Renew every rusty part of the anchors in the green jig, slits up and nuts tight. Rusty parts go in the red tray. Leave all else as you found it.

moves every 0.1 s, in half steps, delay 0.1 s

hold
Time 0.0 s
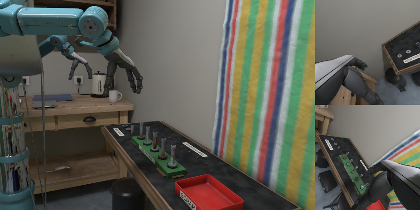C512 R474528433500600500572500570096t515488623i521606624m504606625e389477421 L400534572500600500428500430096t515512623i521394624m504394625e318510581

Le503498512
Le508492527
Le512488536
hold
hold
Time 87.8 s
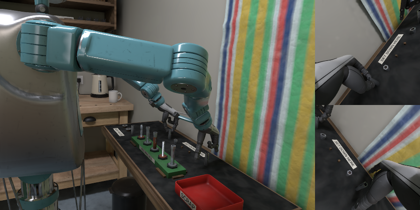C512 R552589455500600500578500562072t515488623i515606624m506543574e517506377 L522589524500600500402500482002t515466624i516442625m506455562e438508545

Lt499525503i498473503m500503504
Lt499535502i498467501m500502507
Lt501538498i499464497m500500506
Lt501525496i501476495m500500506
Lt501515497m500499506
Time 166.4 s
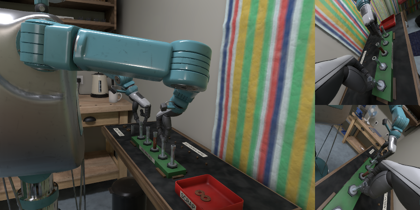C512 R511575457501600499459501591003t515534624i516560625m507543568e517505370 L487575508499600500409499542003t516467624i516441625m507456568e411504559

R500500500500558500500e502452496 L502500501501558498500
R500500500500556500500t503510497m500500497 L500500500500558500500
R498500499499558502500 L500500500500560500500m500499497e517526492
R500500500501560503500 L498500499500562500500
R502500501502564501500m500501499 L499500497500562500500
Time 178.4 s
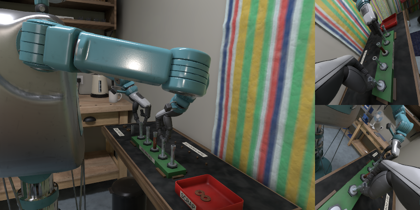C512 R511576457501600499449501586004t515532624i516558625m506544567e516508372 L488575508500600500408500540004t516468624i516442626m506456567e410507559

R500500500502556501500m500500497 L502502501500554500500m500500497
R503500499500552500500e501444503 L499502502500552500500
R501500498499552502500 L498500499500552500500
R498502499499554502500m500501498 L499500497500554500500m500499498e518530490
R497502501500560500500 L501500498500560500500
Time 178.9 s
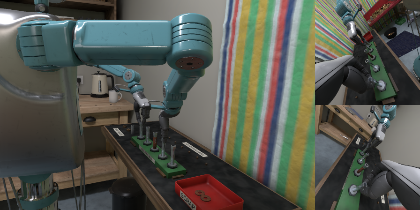C512 R511576456500600499498501600004t515532624i516559625m506544564e517493370 L488575508500600500439500579004t516468624i516442626m506456564e413504558

R502500501502566501500 L498500499500564500500
R503500499502572501500 L500500500500570500500
R503502499501590498500 L500502500500586500500
R502500501501606498500e499552550 L500502500500602500500
R502500501501614498500 L500500500500610500500
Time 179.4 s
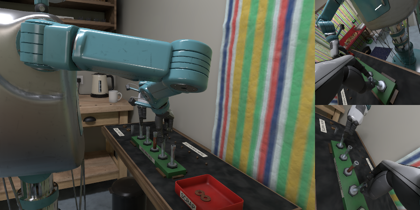C512 R511576456500600499563501578004t515532624i516558625m506545563e516505369 L488576508500600499503501600004t516468624i516442626m506455562e424511553

R502500501500610500500e493538589 L500500500502608501500e583496443
R500500500500596500500 L499500502503594499500
R498500499500578500500 L499500502503576499500e552484458
R498500499498558499500 L499500502502556501500
R498500499498540499500t503510498 L500500500502540501500
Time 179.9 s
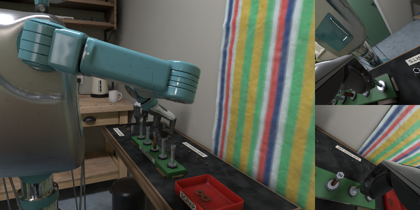C512 R511576456499600501600501504004t514532624i516559625m506545563e514515387 L487575508500600499576501565004t516468624i516441626m506455562e443511540

R498500499500520500500 L500500500500520500500
R500500500500506500500
hold
hold
R500500500500524500500e498480528 L500500500501530498500
R500500500500546500500e496466547 L500500500501554498500
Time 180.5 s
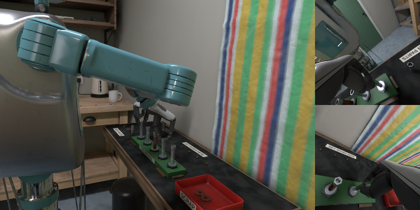C512 R511576456500600500600500490004t515532624i516559625m506545563e513517392 L487576508500600499584501554004t516468624i516441626m506455562e446510537

R500500500500536500500 L499500502502542501500
hold
hold
Rt503508498i501493498e502490505 Lt498492498i501508497
Rt501503499i500497499 Lt499497499i500503499
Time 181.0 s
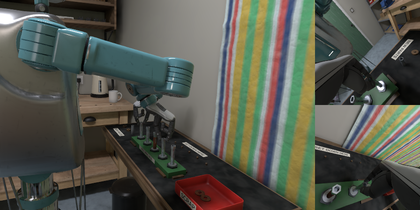C512 R511576456500600500595501469004t515532624i516559625m506545563e513513398 L487576508500600500595500530004t517468624i516441626m506455562e449509534

Rt500499500i500501500e501484507 L500500500t500501500i500499500
R500498500t500499500i500501500 L500498500t500501500i500499500
R500490500t500498500i500502500e502480505 L500490500t500502500i500498500
R500478500t501498500i500502500e502484501 L500480500t500502500i500498500
R500466500500498500500t500495500i499506500m500500502e502490495 L502468496500498500500t500505500i500493500m500500502
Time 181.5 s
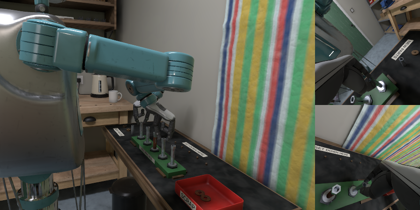C512 R511575456500600500595500469007t514530625i516561626m506545563e513509399 L487575508500600500595500530007t517470624i516439626m506455562e449509534

R502462495500494500500t500497500e507488485 L505462489500494500500t499504500
R512474483500480500500t500498500m500499507 L516474465500482500500t499502500i500496500m500501507
R522488471500464500500t501500500m500499504 L527488440500468500500t499500500m500501504
R532498459500448500500m500499507 L541498411500454500500m500502505e526504461
R538500451500436500500m500500505 L546500394500444500500m500502504e529506456
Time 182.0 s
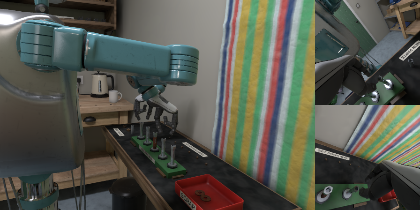C512 R513568453500600500599500483013t515527624i515567626m507544568e516505391 L490568501500600500591500543014t516474624i516433626m507456568e451507532

R539500448500430500500m500500505 L547500392498444499500t499500500e526508457
R539500448498430499500 L543500401498448499500m500500502e522510462
R539500448498432499500 L532500429498462499500m500499502e514506474
R538500449500432500500 L519502458498476499500
R536498450499432502500 L508512482
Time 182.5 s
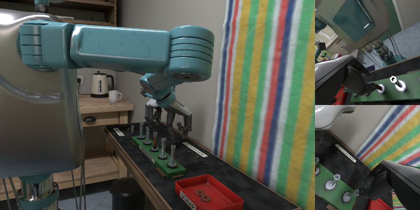C512 R525568438500600499587500548013t515527625i515567626m507543574e514497354 L502568475499600500561501579013t515473624i516433626m507458572e458509521

R534500454499438502500 L502522495m500499502
R526500466502454501500 L499530502500500500500
R518498480503470499500e486486474 L501530503
R509498491501484498500 L502524501
L500516500
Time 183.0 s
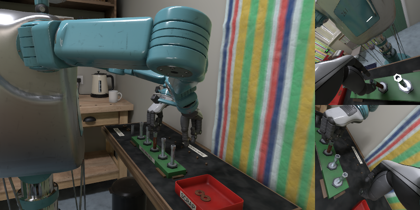C512 R531568429500600500560500580013t515527625i515567626m507543574e509494342 L503573474499600500559501581014t515473624i516433626m507457574e458512519

hold
hold
L500500500
hold
Lt500497500i500504500
Lt500495500i500506500
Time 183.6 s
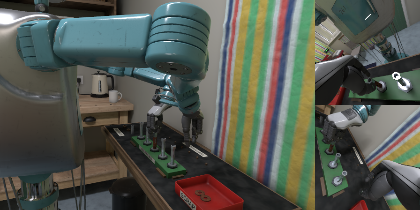C512 R531568429500600500559500581013t515527625i515567626m507543574e508494341 L503576473500600500559501581014t515473624i516433626m507457574e458513519

L500500500500498500500t500495500i500507500
L500500500500496500500t500495500i500507500
L500500500500494500500t500496500i501507500
L500500500500492500500t500499500i500503499
L500500500500482500500t500495498i501506497m500500499
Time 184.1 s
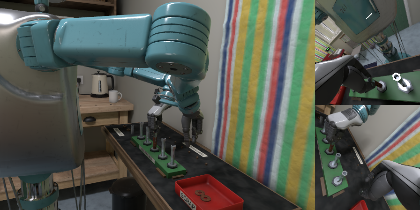C512 R531568429500600500559500581013t515527625i515567626m507543574e508494341 L503575473500600500555501583005t515469625i516441627m507456575e457513520

L502502501501452498500t501490497i501509496m500500497
L501500503501420498500t501488496i502510496e455494576
L499500502500404500500m500500497
L499500502498402499500m500500497
L500498500498410499500m500500497e457470555
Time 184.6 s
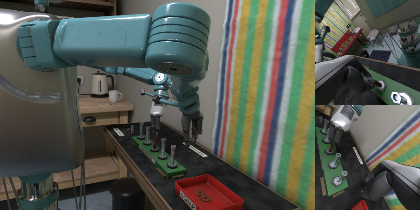C512 R531568429500600500559500581013t515527625i515567626m507543574e508494341 L503576474500600501499499600004t514468624i516442625m507456571e449512533

L502498501498418499500i501510497m500500497e477446536
L502500501500426500500
L500500500500436500500t503490497m500500497
L498500499497444501500e502458501
L498500499497446501500
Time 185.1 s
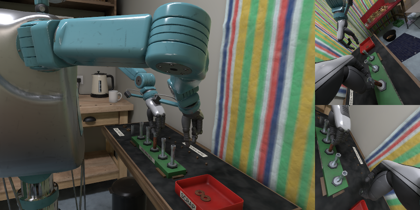C512 R531568429500600500559500581013t515527625i515567626m507543574e508494341 L503576474500600501437500577004t515467624i516441625m507456567e444500541

L498500499499438502500m500500497
L500500500500424500500
L504500502501412498500
L503500503501404498500m500499498e519550473
L502500501500400500500
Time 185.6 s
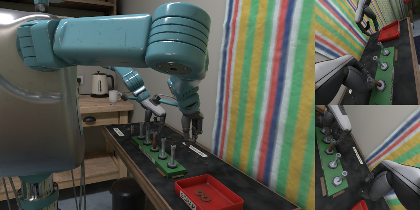C512 R531568429500600500559500581013t515527625i515567626m507543574e508494341 L503576474500600500402500522004t515468624i516442625m507456564e443506541

L502500501500398500500
L500500500502398501500e547534431
L500500500502398501500
L498500499502414501500
L498500499502452501500
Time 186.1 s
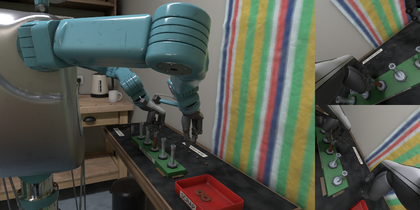C512 R531568429500600500559500581013t515527625i515567626m507543574e508494341 L503575474500600499423500436004t515468624i516441625m507455562e453516526

L497500501502484501500
hold
hold
L501500498500502500500t501492498i501508498
L501500498500504500500t500497499i500503499
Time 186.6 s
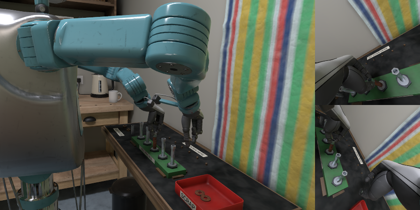C512 R531568429500600500559500581013t515527625i515567626m507543574e508494341 L503575474500600500432500427004t515468624i516441626m507455562e455519521

L500500500500506500500t500501500i500499500
L500500500500516500500t500501500
L500500500500550500500t500502500i500498500e484474539
L502500501500586500500t500502500i500498500
L500500500499602502500t500504500i499496500
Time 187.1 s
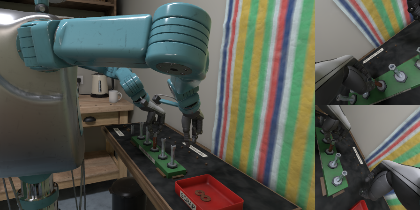C512 R531568429500600500559500581013t515527625i515567626m507543574e508494341 L503576474500600501411501455008t515470624i516439626m507455562e452514529

L498500499499606502500e452462573
L500498500498608499500t500502500
L500498500498606499500t500499500i500498500m500500502e470446541
L500500500498590499500t500499500
L500498500497572501500m500500505e504440502
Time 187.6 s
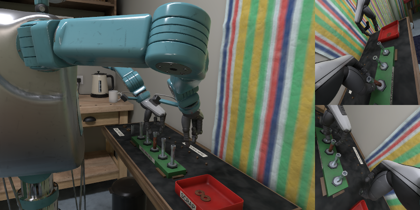C512 R531568429500600500559500581013t515527625i515567626m507543574e508494341 L503576474500600501408500539012t515472624i515435626m507455563e443505541

L500498500499562502500m499501508
L502498501500558500500
L504500500498554499500m500500504e508494493
L504498500498552499500m500500502e496542505
L498500499500552500500m500500502e490570507
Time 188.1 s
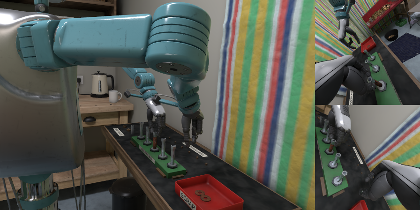C512 R531568429500600500559500581013t515527625i515567626m507543574e508494341 L504575474500600500441500581012t515472624i515434626m506456571e445494539

L496500498500560500500e495580496
L498500499500578500500m500500502e512576475
L500500500500596500500
L500500500500604500500
L498500499500606500500
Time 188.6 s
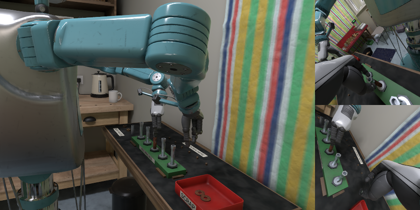C512 R531568429500600500559500581013t515527625i515567626m507543574e508494341 L503575474500600500507500600012t515472624i515434626m506456574e447512535

L498500499501608498500e563496401
L498500499501596498500
L500498500503556499500
hold
R499500502
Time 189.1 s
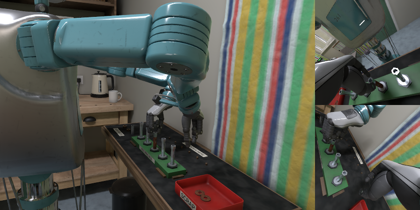C512 R532568429500600500559500581013t515527625i515567626m507543574e508494341 L503575473500600499572501570012t515472624i515434626m506456574e460513514

L501502503502500501500
hold
hold
L500500500500502500500t500497500i500506499
L500500500501504498500t500496500
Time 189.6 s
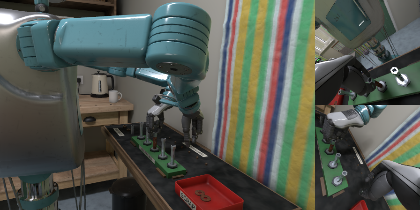C512 R531568429500600500559500581013t515527625i515567626m507543574e508494341 L503575473499600499572501569012t515472624i515434626m506456574e460513513

Lt500496500i501506500
L500500500500498500500t500496500i501504500
L500500500500492500500t500499500i501504500
L500500500500480500500t500498499i500503499
L500500500500448500500t500494498i500506498m500500498e475500555
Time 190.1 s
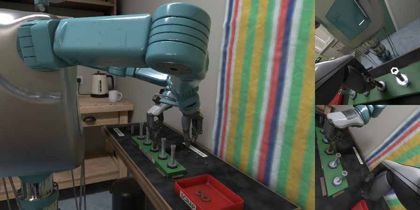C512 R531568429500600500559500581013t515527625i515567626m507543574e508494341 L503575473500600500570500571005t515469624i516441626m506456574e460513514

L500502500500414500500t501489497i501509497m500500497
L501500503500396500500m500500497
L499500502498394499500i501509497m500500497e440490589
L500500500498400499500m500500497
L500500500498406499500m500500497e460460554
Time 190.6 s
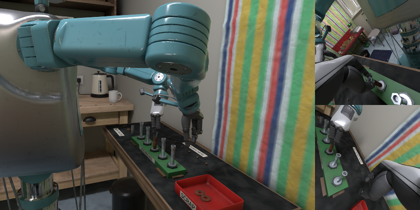C512 R531568429500600500559500581013t515527625i515567626m507543574e508494341 L503575474500600501497499600004t515468624i516441625m506456570e449512533

L502500501498416499500m500500497
L499500502498430499500
L500500500500440500500t502490497m500500497e499446508
L498500499499442502500
L498500499499438502500
